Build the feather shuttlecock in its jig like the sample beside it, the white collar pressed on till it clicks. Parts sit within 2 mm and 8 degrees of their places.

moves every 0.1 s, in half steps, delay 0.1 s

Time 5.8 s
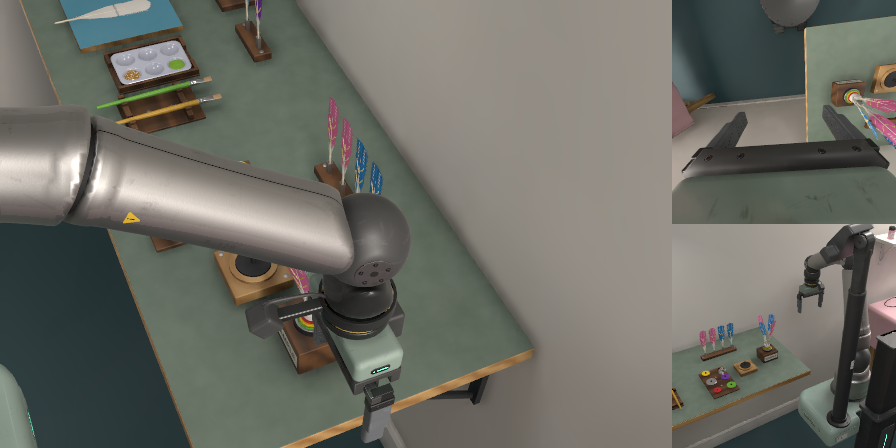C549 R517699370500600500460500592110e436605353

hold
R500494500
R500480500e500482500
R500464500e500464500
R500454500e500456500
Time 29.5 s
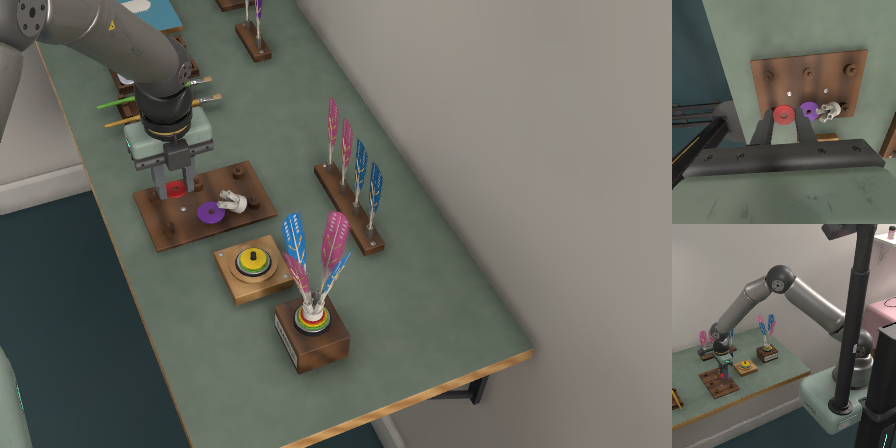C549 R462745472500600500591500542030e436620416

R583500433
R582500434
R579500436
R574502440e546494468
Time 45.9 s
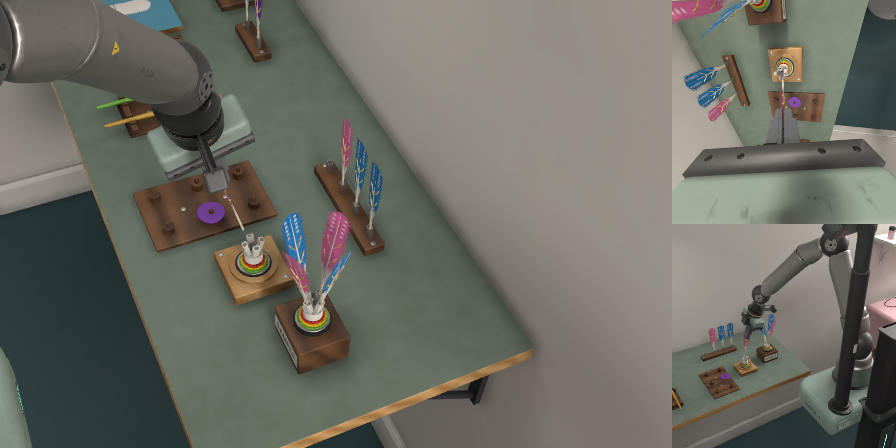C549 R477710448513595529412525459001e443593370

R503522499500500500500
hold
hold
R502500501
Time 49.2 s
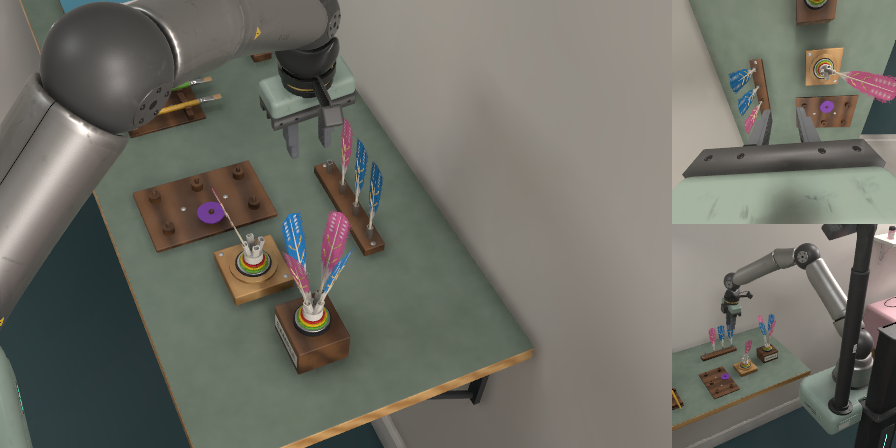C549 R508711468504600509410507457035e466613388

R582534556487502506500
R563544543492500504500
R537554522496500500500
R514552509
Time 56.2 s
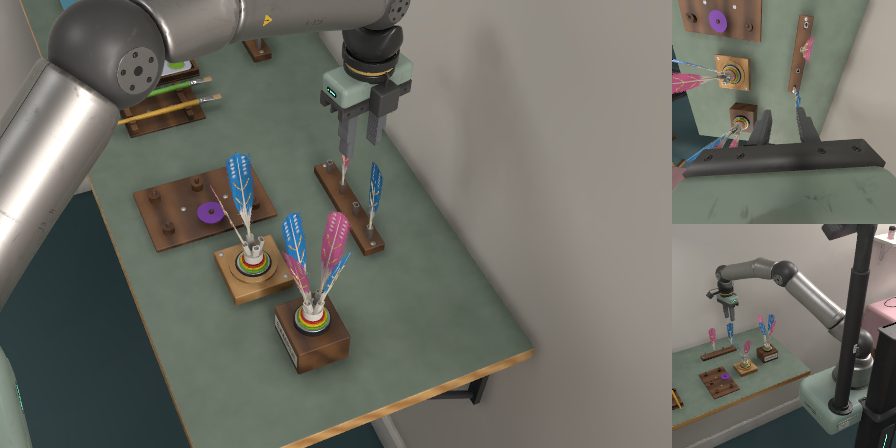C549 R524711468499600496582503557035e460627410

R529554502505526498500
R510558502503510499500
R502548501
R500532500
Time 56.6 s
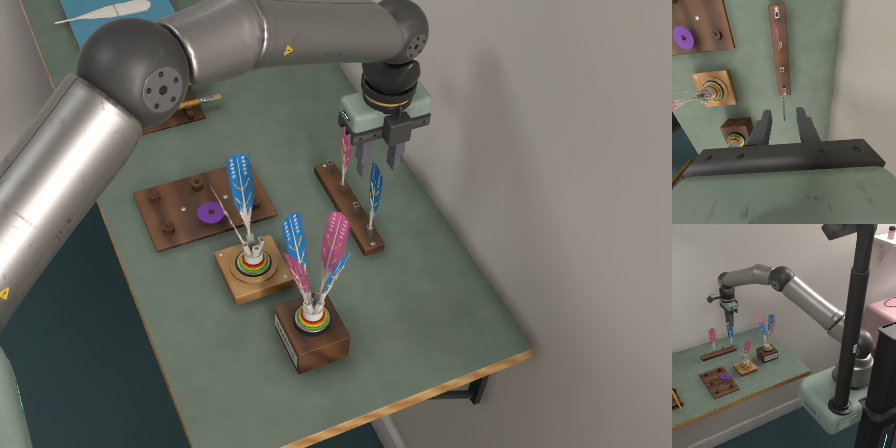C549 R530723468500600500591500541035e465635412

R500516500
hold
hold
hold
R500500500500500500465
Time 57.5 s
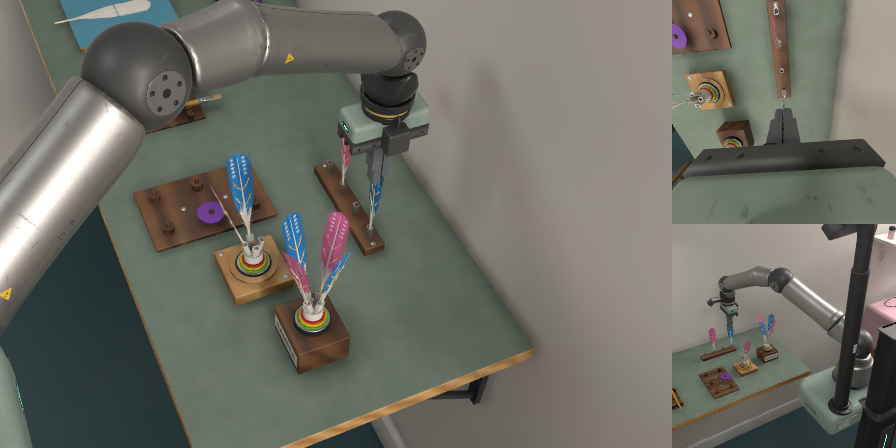C549 R530726468500600500591500542001e465636413

R498480499
R498460499500498500500
R496440499500494500500
R485436490503480499500
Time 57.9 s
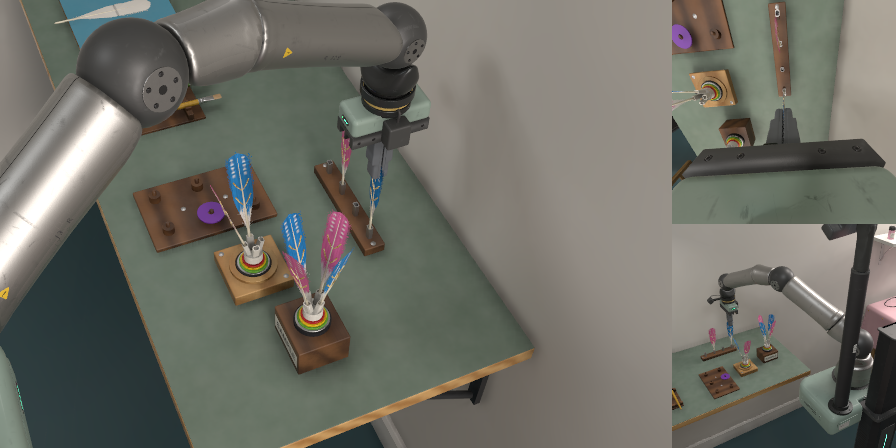C549 R529719468500600500590500543001e464632411

R470450478505462498500
R459466468507450498500
R454480464508444496500
R453490465508442496500
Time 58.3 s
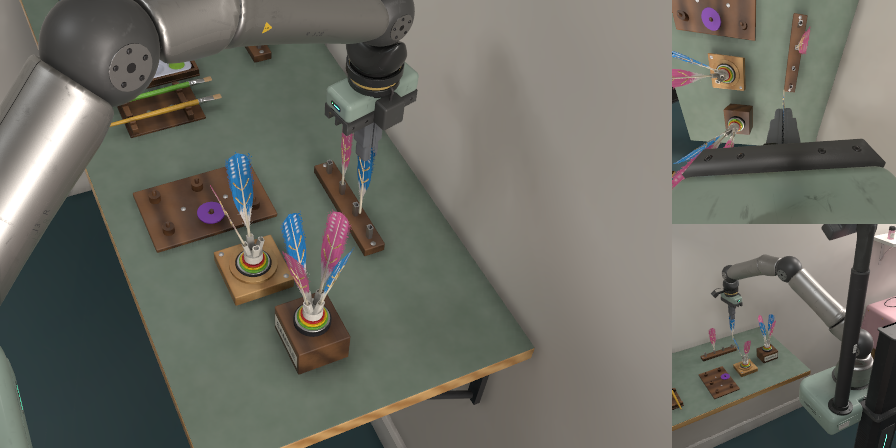C549 R523710464501600504577497564001e459621405

R452492467507442498500
R455492466507442498500
R453490465510442497500
R451490465510442497500
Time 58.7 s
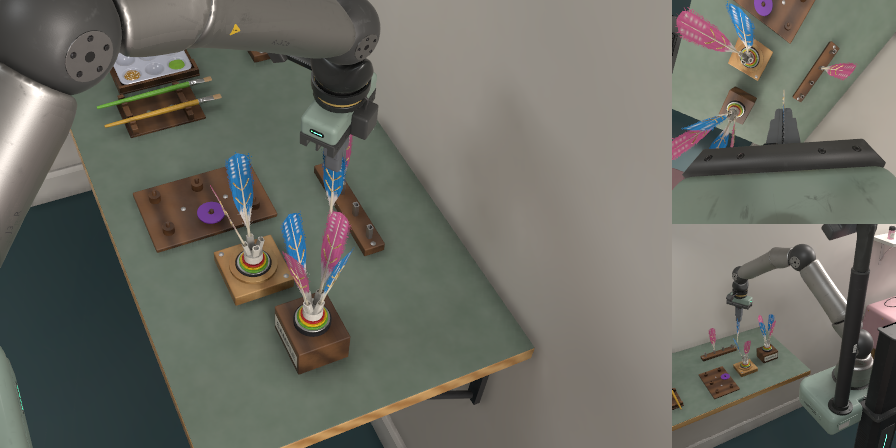C549 R512707455500599511536489593001e453607390

R453490465507442498500
R453492465507442498500
R453492465507442498500
R452496467507444498500
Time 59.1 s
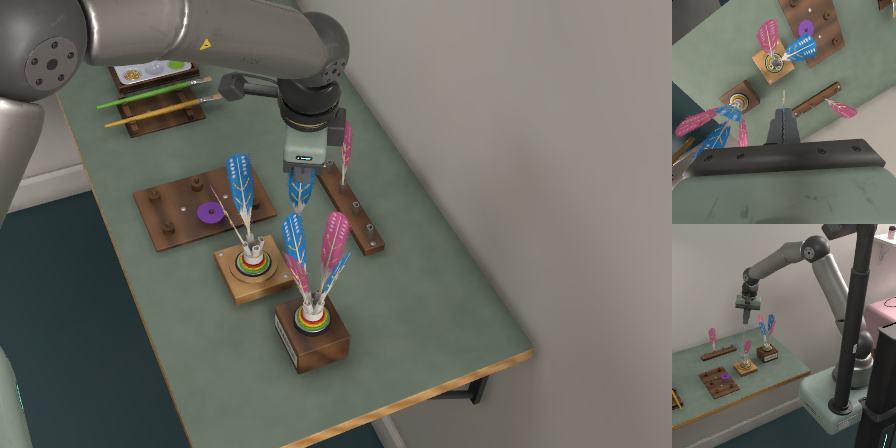C549 R501705447496598517492483598001e450600379

R455508473507448498500
R466518481505462498500
R482526496503482499500
R492522504500494500500
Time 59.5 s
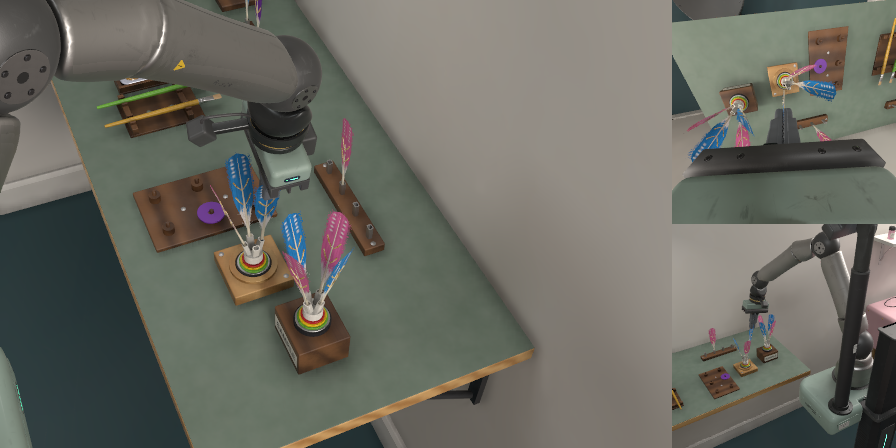C549 R493707442492598519461479590001e449597375

R499512502
hold
hold
hold
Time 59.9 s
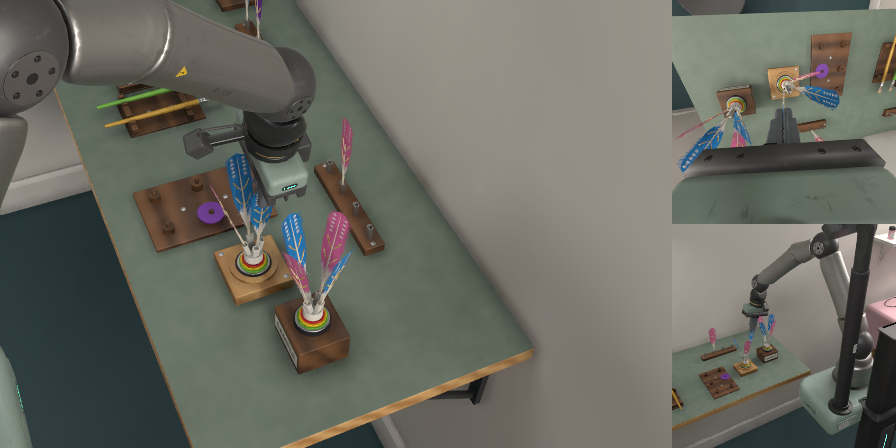C549 R492710442491598519459479589001e450598376

R499506502
R499512504
R499520504
R498522506
R498522506
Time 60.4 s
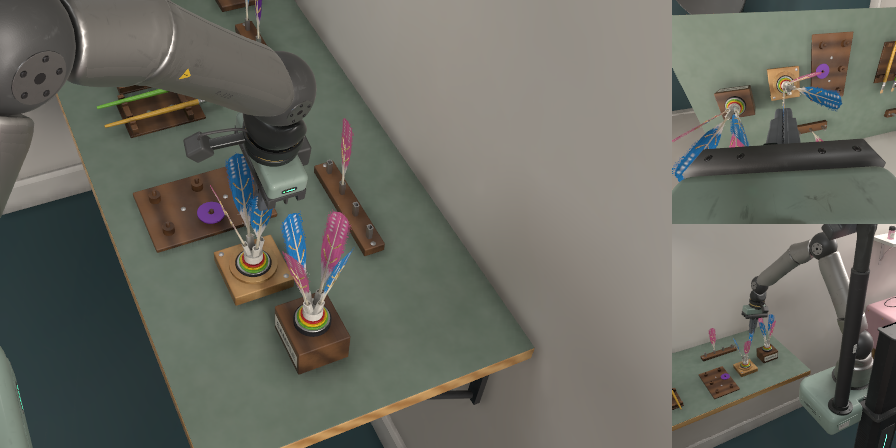C549 R492713443491598519459479589001e451599377

R497520503
hold
R500502500
R500500500
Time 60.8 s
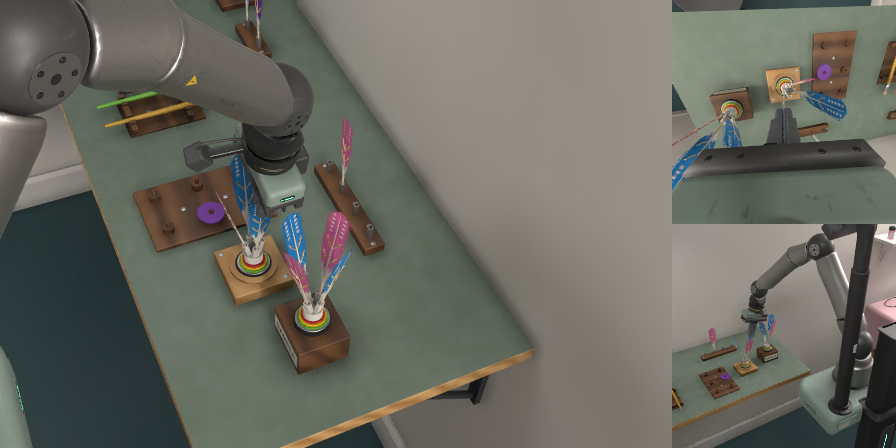C549 R491716444491598519459479589001e453601379

hold
R500500500499500502534
hold
hold
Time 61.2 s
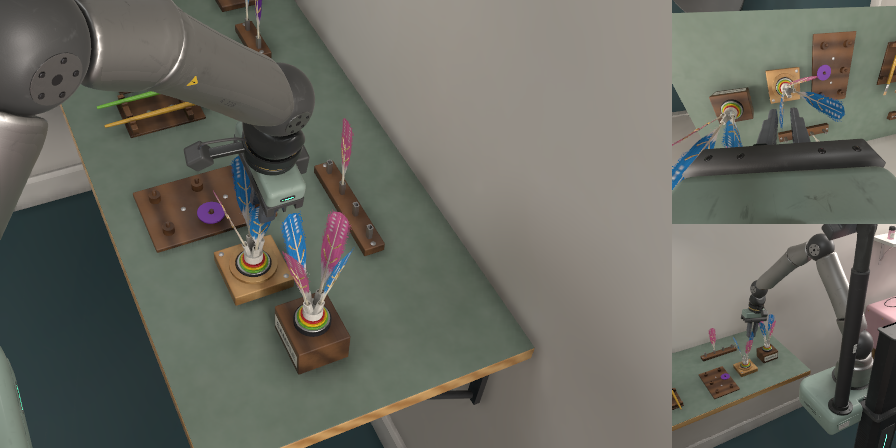C549 R491716444490598519459479589034e453601379

hold
R500498500
R501484496
R506468496501498498500
R514452503501488498500
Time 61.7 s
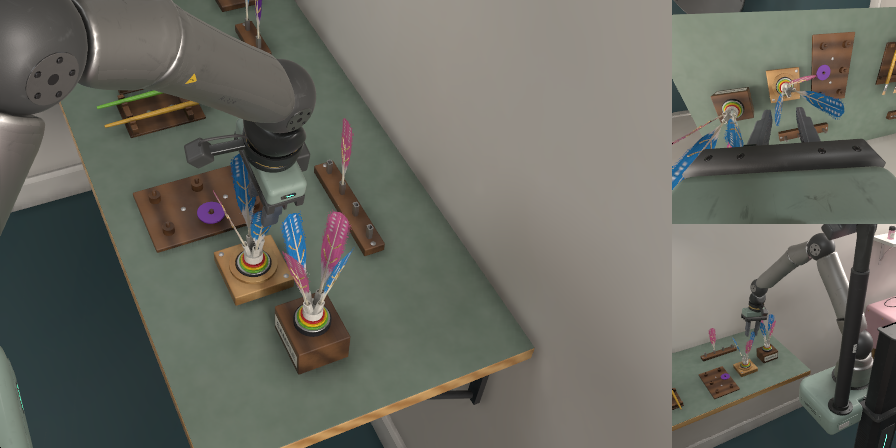C549 R492713443491598519458479588035e452599377

R522448515499474497500
R529472536496458494500
R532500557496444492500
R535516566497440490500
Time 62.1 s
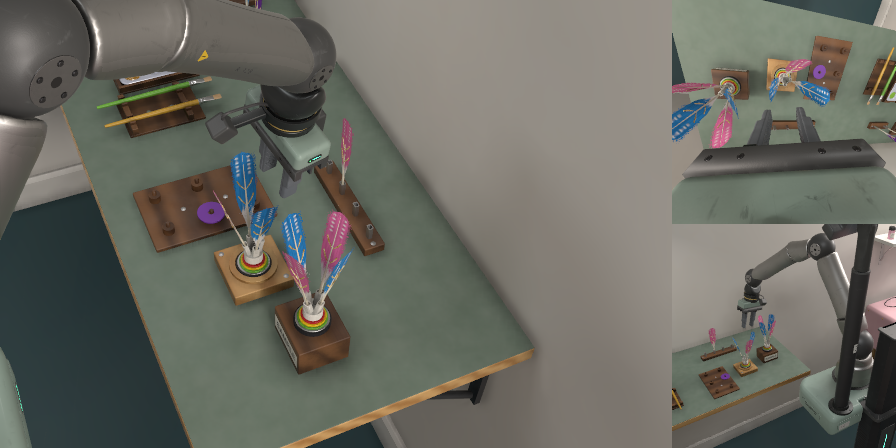C549 R497706449490598515437482576035e453601378

R538516565497440490500
R535516566497440490500
R535518566497440490500
R536516565498438493500
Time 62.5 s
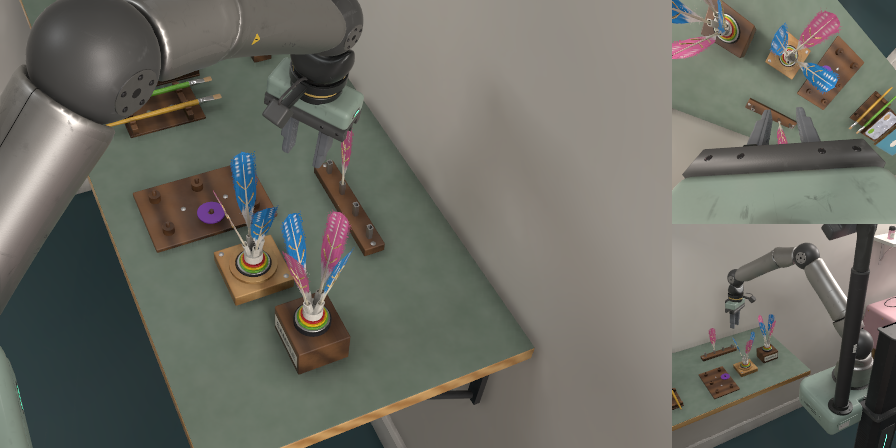C549 R505710464491599508409488539035e463612389

R538516565498440493500
R537516567497440490500
R535516566498440489500
R535522566499442491500
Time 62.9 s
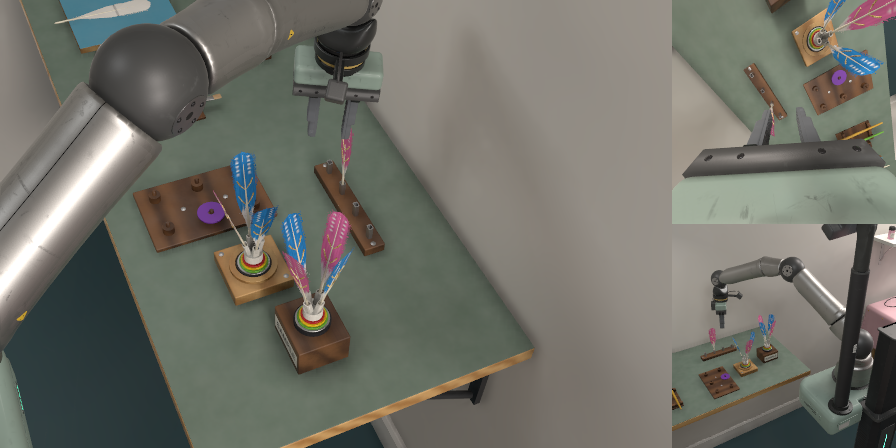C549 R513713478494600502400495493035e470628401

R535532560499446491500
R525548541498462493500
R513556522500480496500
R505548508501492498500
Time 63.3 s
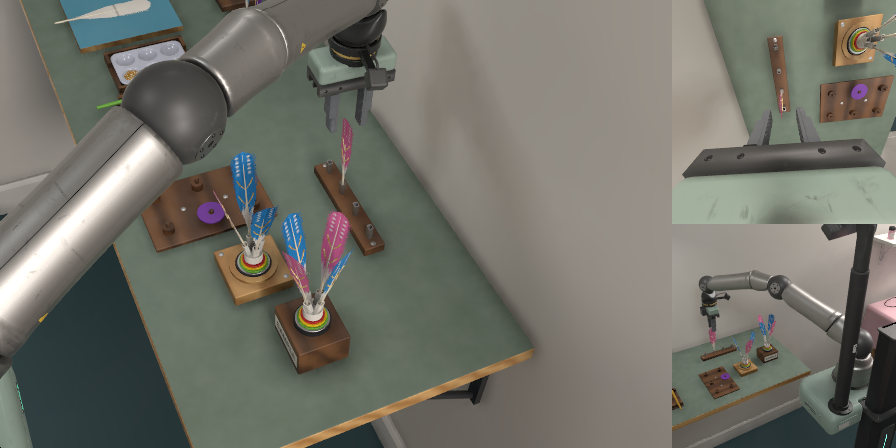C549 R519723490499600500409499459035e473650414

R501534503
R500518500
hold
R500500500
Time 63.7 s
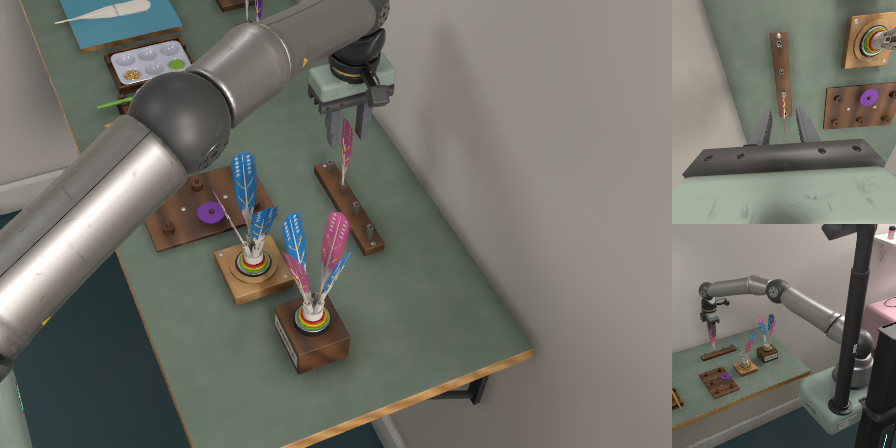C549 R519728490499600500409499458035e473652414

hold
R500500500500500500465
hold
hold
hold
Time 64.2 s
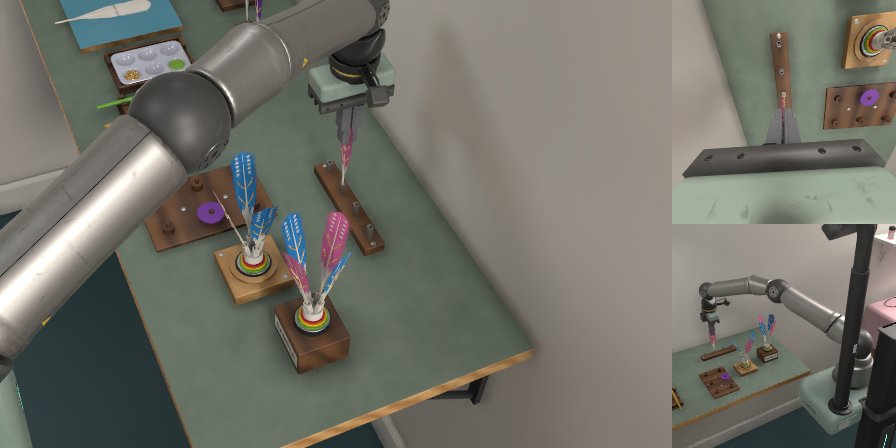C549 R519728490500600500409500458001e473652414

R500496500
R500484500
R500468500500502500500
R499448497498512499500
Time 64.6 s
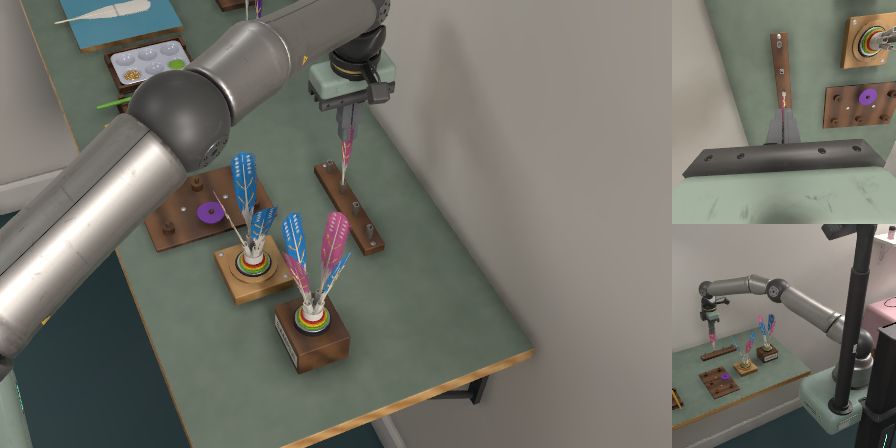C549 R519725490500600500409500459001e473650414

R496434492496526499500
R488444481494550498500
R483462470491574497500
R483480466489586496500
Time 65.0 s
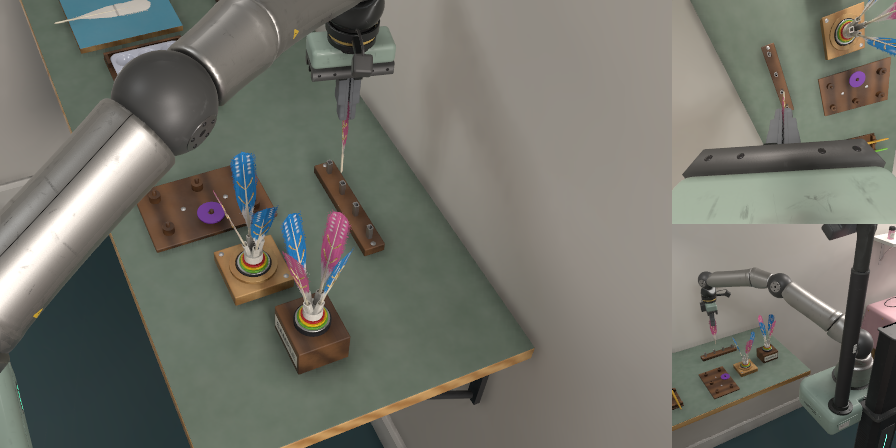C549 R517713486501600495400500495001e470642412

R480490467491588497500
R481494465491586495500
R481492465489586496500
R478494466489588496500
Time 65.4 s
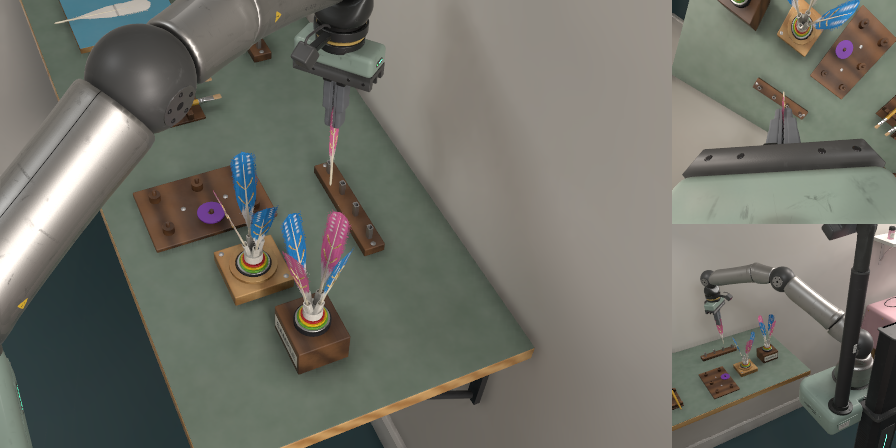C549 R513711478499599488418506558001e465635411

R478494466489588496500
R478494466489588496500
R480494469489588496500
R479494471491588497500
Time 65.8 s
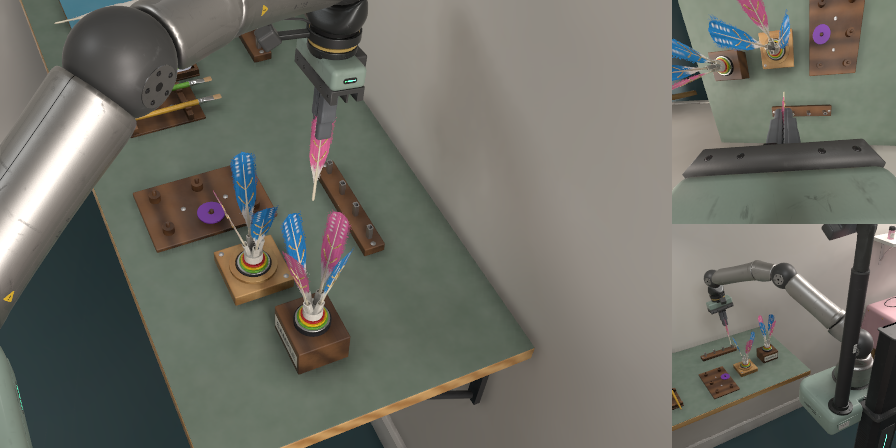C549 R509710472493598483465513593001e463631410

R480492469491586497500
R478494468489586496500
R477494470489588496500
R479492471489588494500
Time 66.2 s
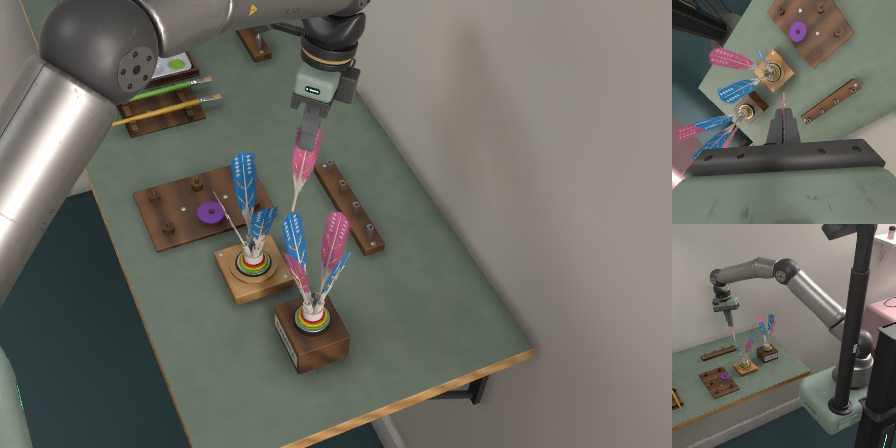C549 R503708464483597484538522590001e458623408

R480494469489586494500
R478504473491582497500
R479514475493574497500
R484522481494546498500
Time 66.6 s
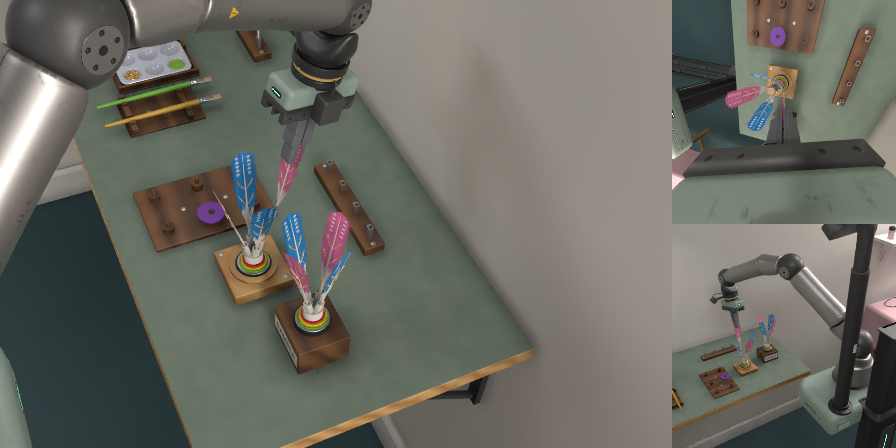C549 R499709458478597488581525554001e454618405

R488526491496520499500
R494518498
R499506497
R501500498
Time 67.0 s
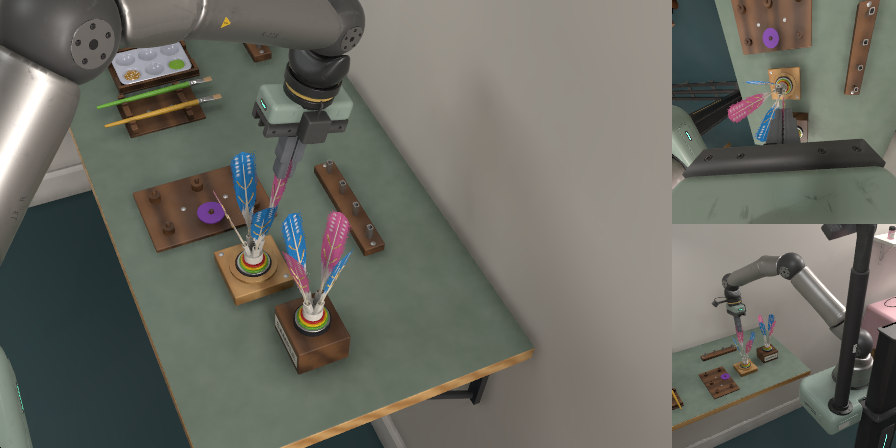C549 R497713456478597489588525540001e452617405

hold
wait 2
R497506501
R496512500
R496518499
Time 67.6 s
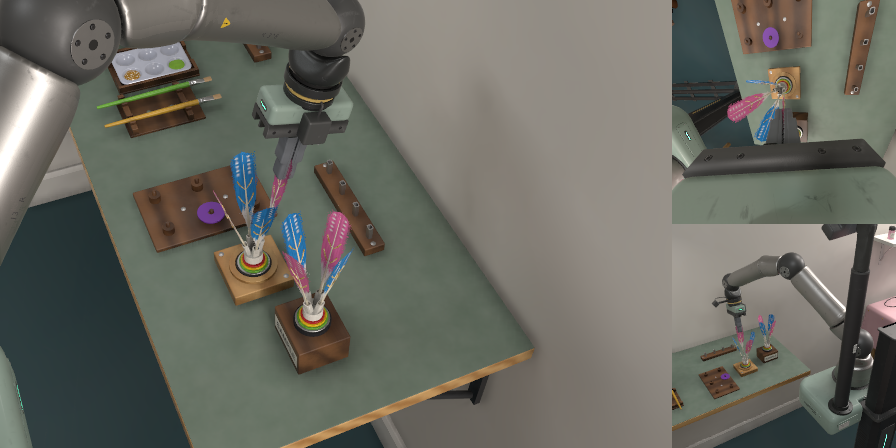C549 R497713456478597489588525540001e452617405

R494522498
R494524498
R494520498
R498510499
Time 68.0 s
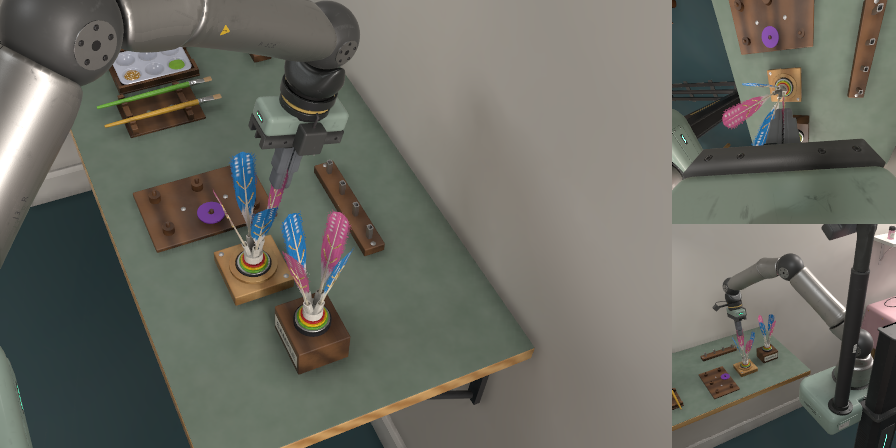C549 R496718456478597489588525540001e453618406

hold
R500500500
hold
hold
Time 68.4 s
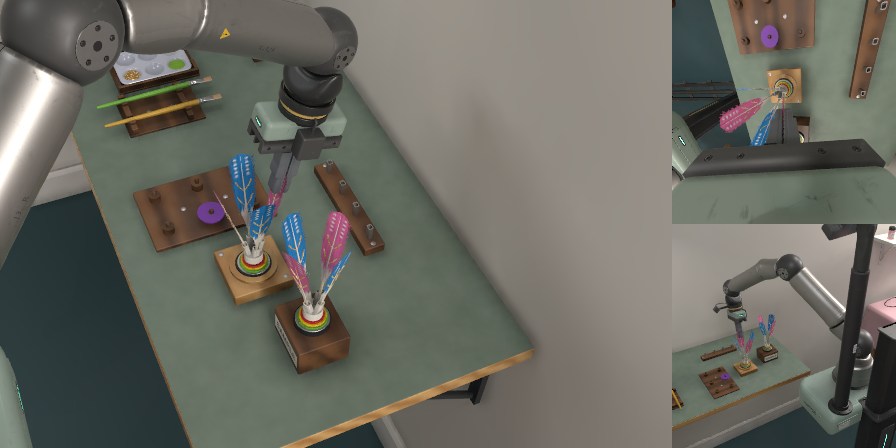C549 R496719456478597489588525541001e453619406

R500500500502500501539
hold
R500500500500500500500
R500500500
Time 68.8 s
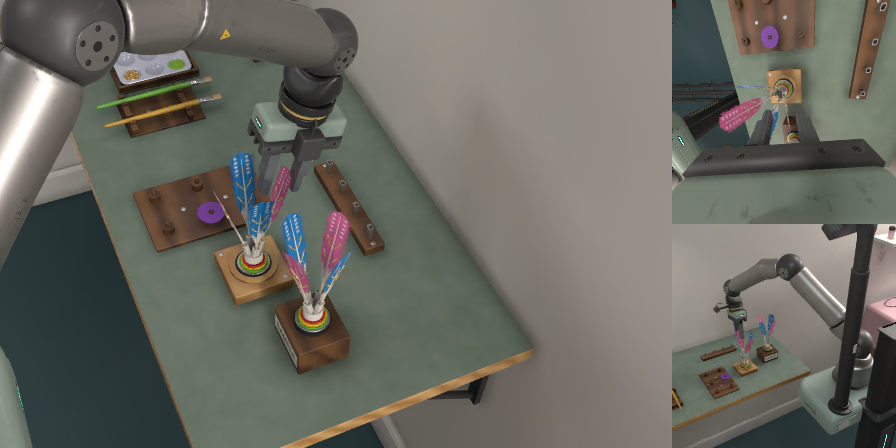C549 R496719456477597490588525541040e453618406

R502496501
R504484501
R507468503
R511446504
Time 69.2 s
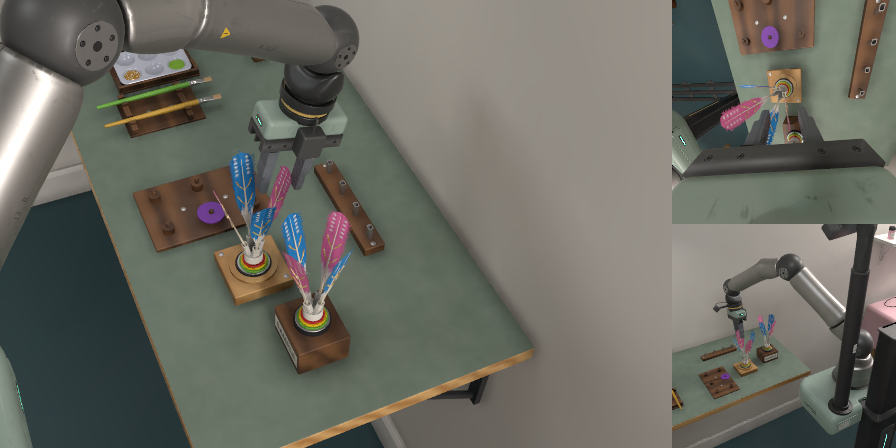C549 R496718456477597490588525541040e453618406

R511432500
R501426492
R490426481
R480430473
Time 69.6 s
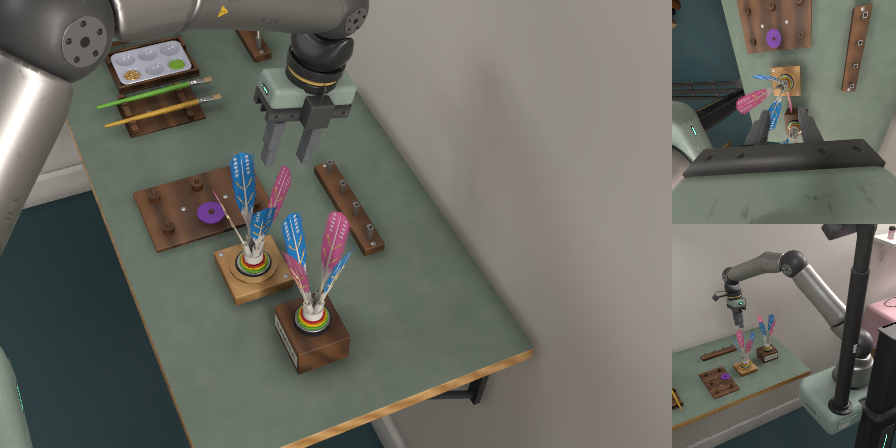C549 R497702455478597490588525541040e450612401

R479442471
R483460477
R490476486
R495490496
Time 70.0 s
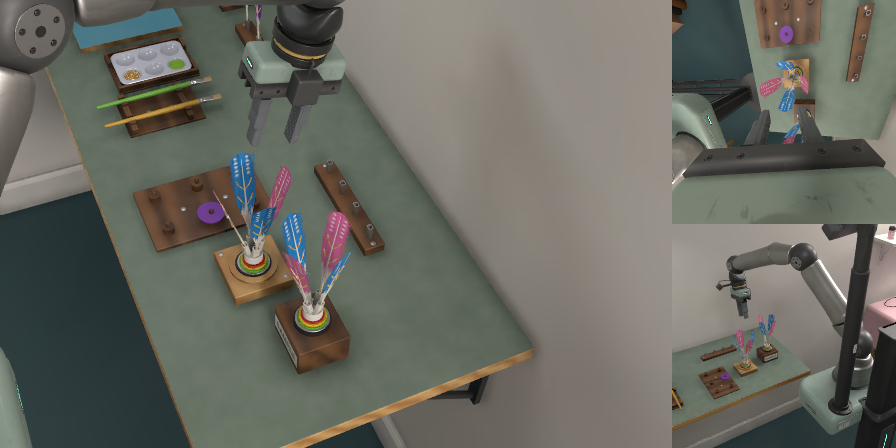C549 R494691450478597490588524541040e446606395

hold
hold
hold
hold
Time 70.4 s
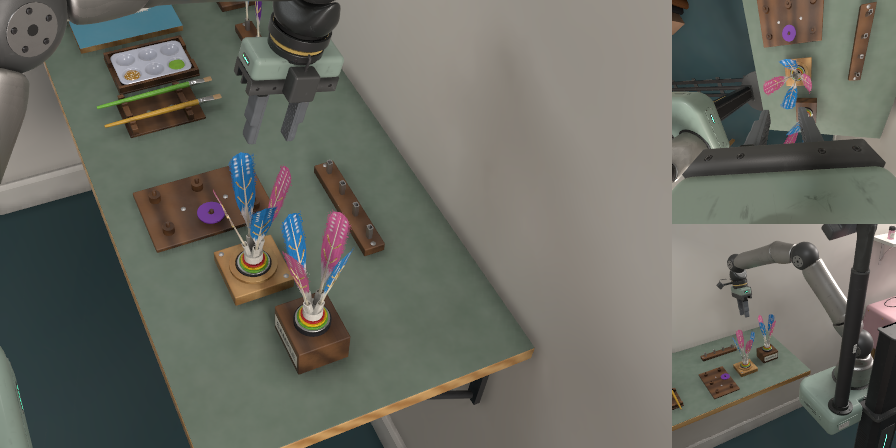C549 R493690449477597490588525541040e445605395

hold
hold
hold
hold
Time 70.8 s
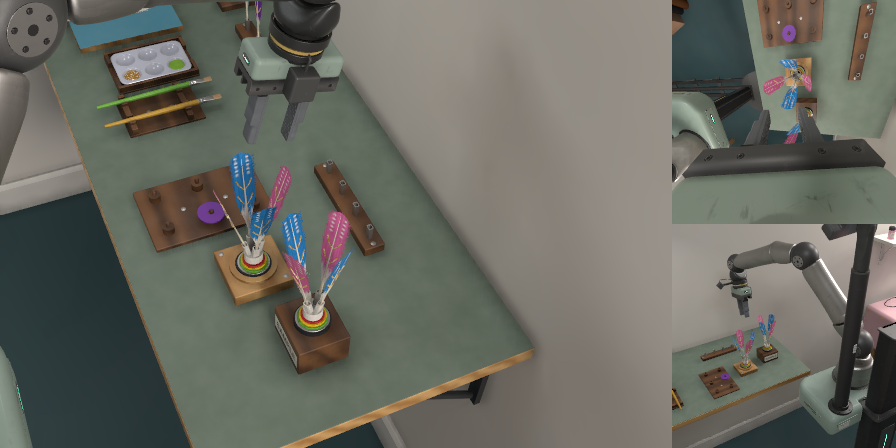C549 R493690449477597490588525541040e445605395

hold
hold
hold
hold
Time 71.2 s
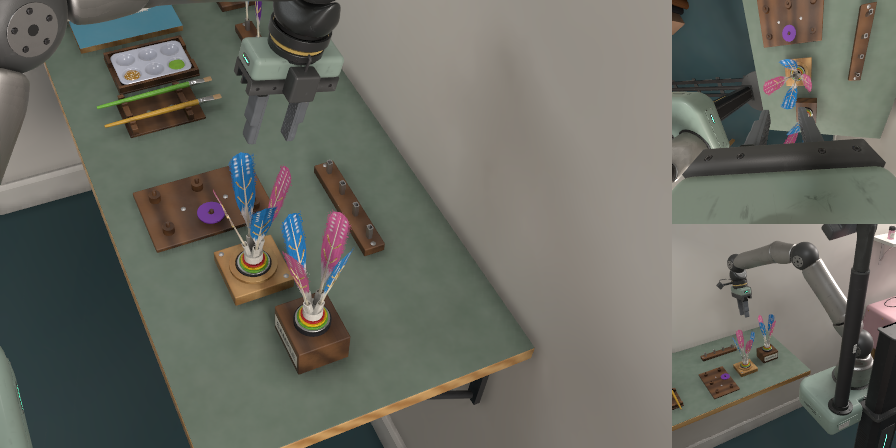C549 R493690449477597490588525541040e445605395

done
